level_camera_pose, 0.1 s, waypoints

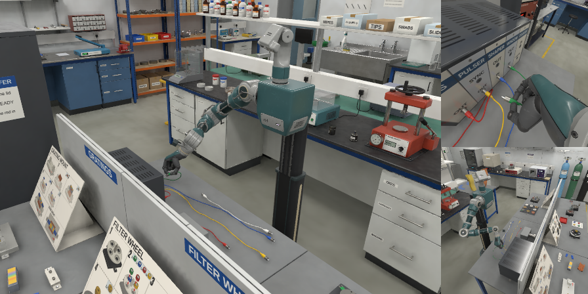R -241 843 1459, -13 91 -39, -80 13 58, 0, tips 18 35 106, 19 55 109, 7 45 62, -10 44 56, -22 42 51. Base. Camera 946, 0 42 91, 100 -1 0
R440711615487591461420513558000t500500500i500500500m500500500r500500500l500500500 B500500500

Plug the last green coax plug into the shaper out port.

R434710618483591463429515569000t503525483i505477481m500501500r500500498
